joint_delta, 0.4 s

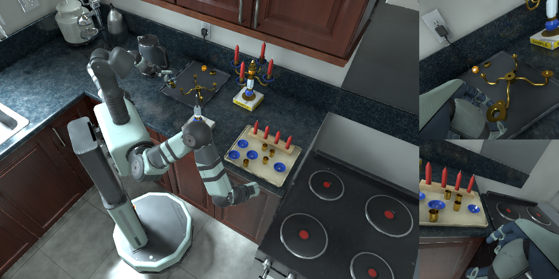R joints 147 18 -61 119 -63 -6 -19, 406 -397 137, 7 41 -91, 99 -17 0, 32, tips 13 9 104, 12 70 105, 5 37 62, -9 34 55. L joints 124 103 73 136 72 18 -22, 397 371 113, 20 -34 -92, -86 -51 0, 16, tips 13 -19 105, 12 -59 105, 5 -37 56, -8 -35 50. Torso joints 768. Base. Camera 15 -857 1212, 27 56 -78, 89 -46 -1

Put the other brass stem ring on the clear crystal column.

R500500500500500500500499i500500500m500500500r500500500 L548372541504504356508485t501495499i500506499m500500499r500500500 B500500500
